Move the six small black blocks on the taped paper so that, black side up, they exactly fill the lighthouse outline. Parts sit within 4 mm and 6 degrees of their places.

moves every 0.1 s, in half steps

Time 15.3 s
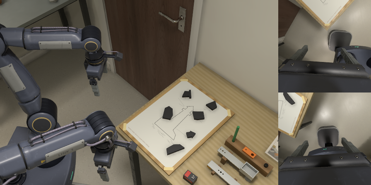C553 R466736355500600500482500402110e402659314 L453728437500600500482500402110e375660429

R498498499 L498498499
B505502495
B516506483
L501500498 B531510468
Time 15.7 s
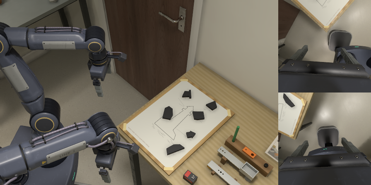C553 R468735353500600500480500402110e404659313 L456728435500600500480500402110e380660429

B543514457
B549516452
B547515453
B539512460
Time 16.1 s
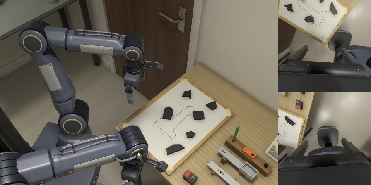C553 R491736341499600500465500406110e418659312 L492729424499600500465500406110e410660430

B524508474
hold
hold
R494498500
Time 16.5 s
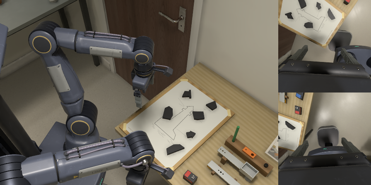C553 R492735338500600500462500407110e422658310 L496728421500600500462500407110e419660429

hold
hold
hold
hold
L498500499500500500460
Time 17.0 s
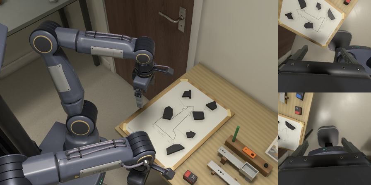C553 R493736338500600500462500407110e422659311 L497728421500600500462500407110e420660429

L505514494500494500460
L512530489500488500460
L523554480500480500500
L533576471500474500460
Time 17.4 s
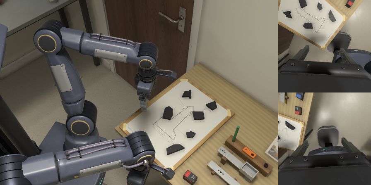C553 R493736338500600500462500407110e422659311 L500735418499600500470500404093e425659429

L540592466500468500460
L545602463501464498468
L547604464500462497500
L548604462500462497500
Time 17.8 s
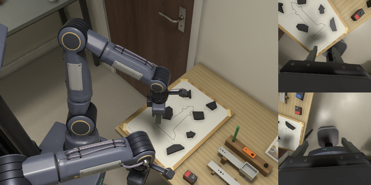C553 R493736338500600500462500407110e422659311 L509754412499600500492500400047e445660430

L548604462498462499500
L545602463498464499500
L543594466500466497500
L537582469501470498500
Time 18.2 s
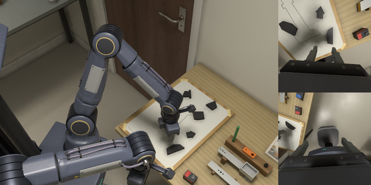C553 R493736338500600500463500407110e422659310 L521780403499600500524500403047e470667429

L528560477501478498500
L517540486500484497500
L508518494
hold
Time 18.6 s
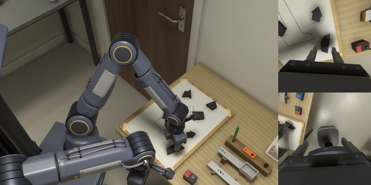C553 R493736338500600500462500407110e422659310 L525790400499600500536500407047e481672426

L498498499
hold
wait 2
L497496497
hold
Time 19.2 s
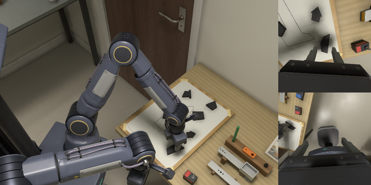C553 R493736338500600500462500407110e422659311 L525790400500600500535500406047e481672426

hold
hold
L497512500
L497528500
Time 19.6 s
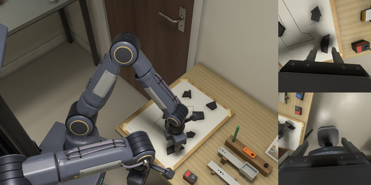C553 R493736338500600500463500407110e422659310 L525792400500600500535500406047e481672425

L497538500
L497536500
L497530500
L497522500500500500476
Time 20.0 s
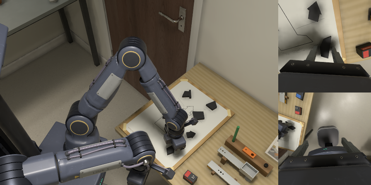C553 R493736338500600500462500407110e422659311 L525799400500600500535500406047e487676424

L498512499
L500504500
hold
hold
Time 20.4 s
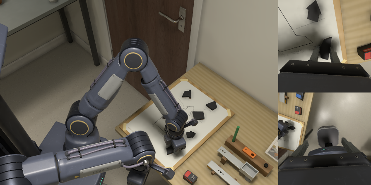C553 R493736338500600500463500407110e422659310 L525801400500600500535500406032e488677424

hold
hold
hold
L497480497
L497464500500502500500
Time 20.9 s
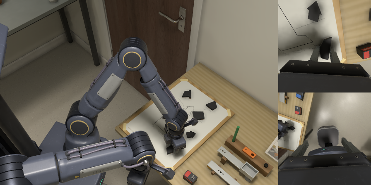C553 R493736338500600500462500407110e422659310 L525799400500600500535500407032e487676424

L496464507501514498500
L494474519500528500500
L493482533500550500500
L491486547500570500500
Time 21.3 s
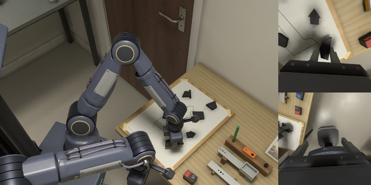C553 R493736338500600500463500407110e422659310 L524793405500600500507500400032e482673428

L490492555500582500500
L488496560500592500500e476504546
L487502558501590498500
L490508552501580498500
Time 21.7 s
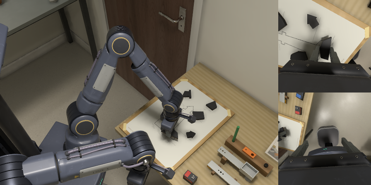C553 R493736338500600500463500407110e422658310 L522793418500600500445500416032e477674437

L491512538500560500500
L495512525500538500500
L495506512501520498500
hold
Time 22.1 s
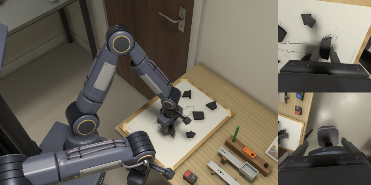C553 R493736338500600500462500407110e422658310 L521796423500600500426500433032e476675440

hold
L498498499
L498500499
L498508499
L498516499
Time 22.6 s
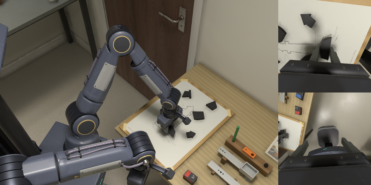C553 R493736338500600500463500407110e422658310 L521796423500600500426500433032e477676440

L498518499
L498514499500500500500
L498508499
L498504499500500500515
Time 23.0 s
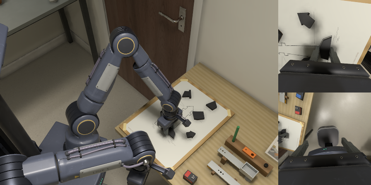C553 R493736338500600500463500407110e422658310 L521800423500600500426500433032e479678441

L497500500500500500510
L496500499
hold
L498498499
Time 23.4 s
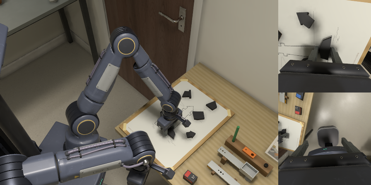C553 R493736338500600500463500407110e422658310 L521801423500600500426500433042e480678441

hold
hold
hold
L497480497
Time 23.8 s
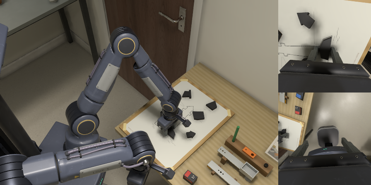C553 R493736338500600500462500407110e422658310 L521800423500600500426500433042e480678441

L497462503500498500500
L497460521500486500500
L499466547500470500540
L499474581500446500540
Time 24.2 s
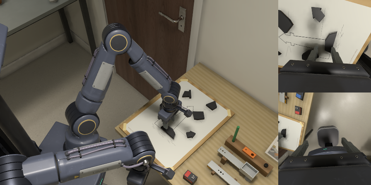C553 R493736338500600500463500407110e422658310 L522792430500600500438500421042e473674441

L499478605500430500540
L499482594500440500540
L497488561500460500500
L498494530500480500500
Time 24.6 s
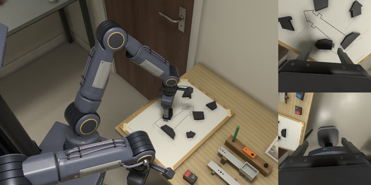C553 R493736338500600500463500407110e422658310 L522789447500600499473499404085e469673443

hold
hold
L498498499501500498500
hold
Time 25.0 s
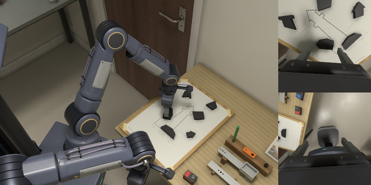C553 R493736338500600500462500407110e422658310 L522789448500600500474500403085e469673443

hold
L497514497
L497530497
L497536497
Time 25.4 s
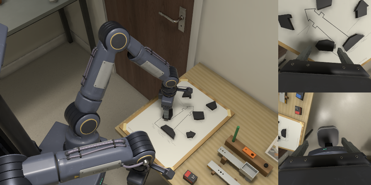C553 R493736338500600500463500407110e422658310 L522794448500600500474500403085e471674444

L498536499
L497530497e518520513
L498522499500500500476e514516512
L497512500e508510507
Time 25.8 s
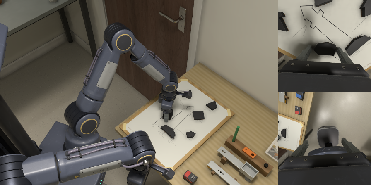C553 R493736338500600500463500407110e422658310 L522800447500600500474500403085e475678446

L497504500
hold
hold
L498498499
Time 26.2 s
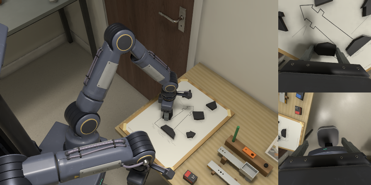C553 R493736338500600500463500407110e422658310 L522801448500600500474500403070e475679446

hold
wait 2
L498480499
L497464497500502500500
L491464489500514500500
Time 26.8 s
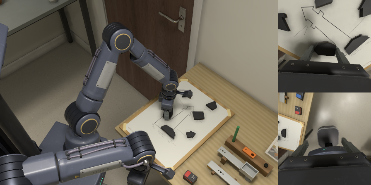C553 R493736338500600500463500407110e422658310 L522797447500600500474500404070e473677445

L484476478500530500500
L478486465500554500500
L470496455500570500500
L473504461500562500500
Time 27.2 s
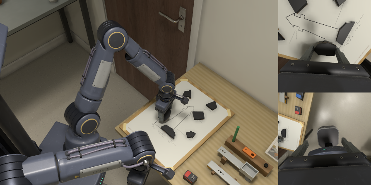C553 R493736338500600500462500407110e422658310 L518794442500600500446500416070e469673444

L481510473500540500500
L489508485500520500500
L495502493
hold
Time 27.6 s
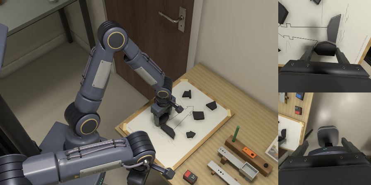C553 R493736338500600500462500407110e422659310 L515796437500600500426500433070e470674444

hold
L497506500
L497516500
L498518499
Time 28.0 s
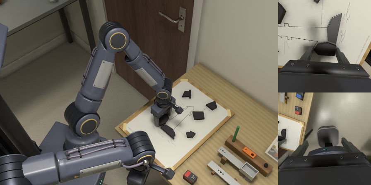C553 R493736338500600500463500407110e422658310 L515798437499600500426499433070e471675444

L500512497
L500506497501502498500
L500504497501502498514
L500502497500500500510
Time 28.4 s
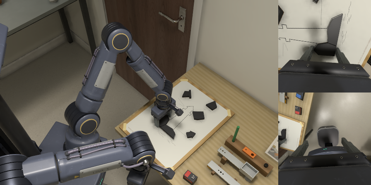C553 R493736338500600500463500407110e422658310 L515800436500600500425500433070e473676445

L498500499
hold
hold
hold
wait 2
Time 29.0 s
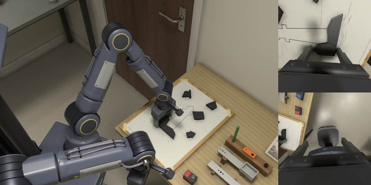C553 R493736338500600500463500407110e422658310 L515801436500600500426500433080e473676445

L498480499
L501462498500498500500
L517462502500488500500
L542472507500476500475
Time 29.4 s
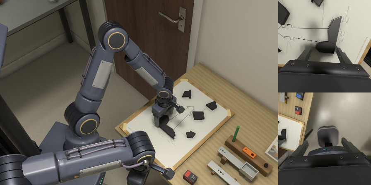C553 R493736338500600500463500407110e422658310 L516796436500600500427500432080e470674443

L576478513500458500500
L601480518500444500500
L613482518500436500500e557542504
L608486519501438498500
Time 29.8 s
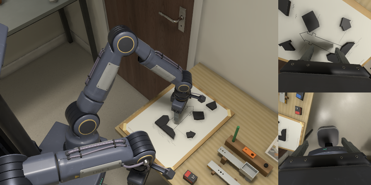C553 R493736338500600500462500407110e422659310 L538791440499600500460499408062e479680444

L585490515501452498500
L557492507501468498500
L527494502500484497500
hold
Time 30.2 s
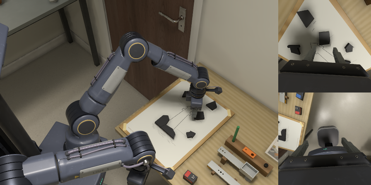C553 R493736338500600500463500407110e422658310 L551790442499600500485500401055e487686443

hold
hold
L497514500
L497528500
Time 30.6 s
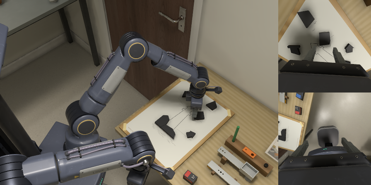C553 R493736338500600500463500407110e422658310 L551791443500600500486500401055e487686443

L497538500
L498536499
L497530497
L497522500500500500476
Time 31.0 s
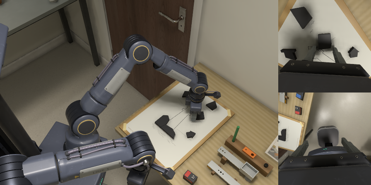C553 R493736338500600500462500407110e422658310 L551799442500600500486500401055e490690443

L497512500
L497504500
hold
hold
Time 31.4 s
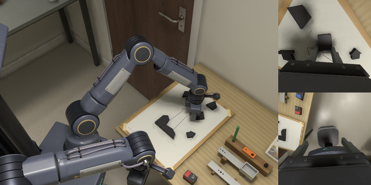C553 R493736338500600500463500407110e422658310 L551801443500600500486500401041e491691444

hold
hold
hold
L498480499
L498462499
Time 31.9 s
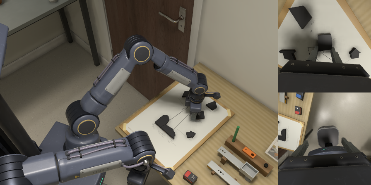C553 R493736338500600500463500407110e422658310 L551798443500600500486500401040e491690444

L494466498500512500500
L488480495500528500500
L481488494500550500500
L477488493501570498500
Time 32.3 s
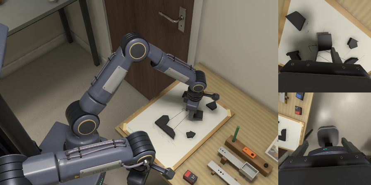C553 R493736338500600500463500407110e422658310 L549794442500600500458500409040e487687444

L472488492501582498500
L468490491500590500500
L469492490500594500500e478498523
L469496490500596500500
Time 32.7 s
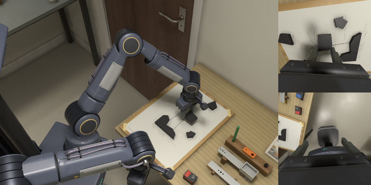C553 R493736338500600500462500407110e422658310 L543793440500600500410500456040e482685448

L468498491500596500500
L468500491500596500500
L469502490500596500500
L469504490500594500500
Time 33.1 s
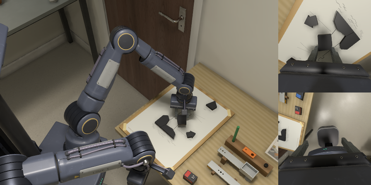C553 R493736338500600500463500407110e422658310 L536794438500600500404500526040e478684451

L471504491500588500500
L472506492500578500500
L481508494500556500500
L485508495500540500500
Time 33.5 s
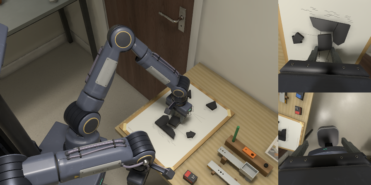C553 R493736338500600500462500407110e422658310 L532796437500600500429500571040e475685454

L491504498500520500500
hold
hold
L498508499e502512510
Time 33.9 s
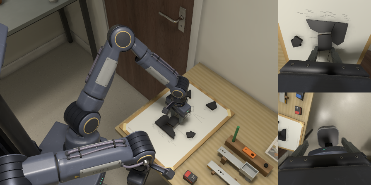C553 R493736338500600500463500407110e422658310 L531796437500600500433500574040e475685454

L500518500500502500500e508518512
L497518500
L496512499
L494508498
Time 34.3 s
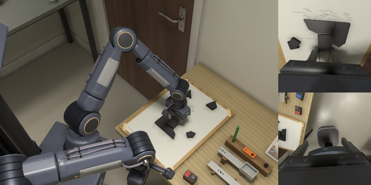C553 R493736338500600500463500407110e422659310 L531800437500600500434500575040e477688456

L494504498498500499514
L494502498500500500510
L496500499
L497500500500500500500
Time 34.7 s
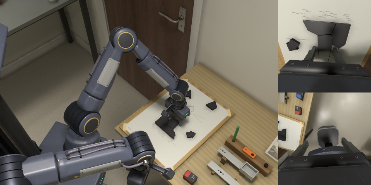C553 R493736338500600500462500407110e422659310 L530801437500600500434500575054e477688456

hold
hold
hold
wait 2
L497478497
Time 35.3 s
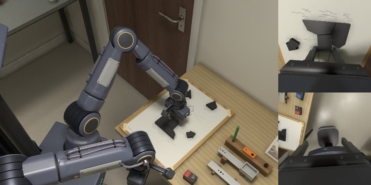C553 R493736338500600500463500407110e422659310 L530801437500600500434500575050e477688456

L498460496500498500500
L506462487500484500500
L518472476500464500505
L531478458500440500500
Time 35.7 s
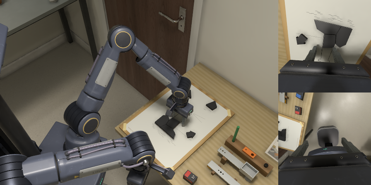C553 R493736338500600500462500407110e422659310 L533793433500600500420500561050e476685453

L544478443500418500500
L546482437500410500500
L544486437500412500500
L536488449500428500500
